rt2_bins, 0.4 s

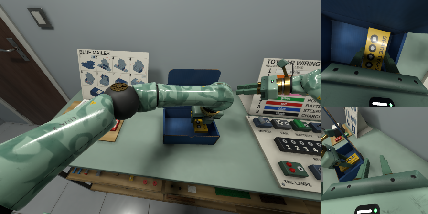R 645 -283 990, 36 79 -49, 91 -42 -1, 31. L 532 -120 878, 28 4 -96, 12 -99 0, 54. Base. Head 8 46. Camera 169 11 1319, 69 10 -72, 14 -99 0

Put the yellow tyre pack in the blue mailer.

0 128 128 128 128 128 128 184 129 128 90 128 128 128 139 128 128 128 128 128
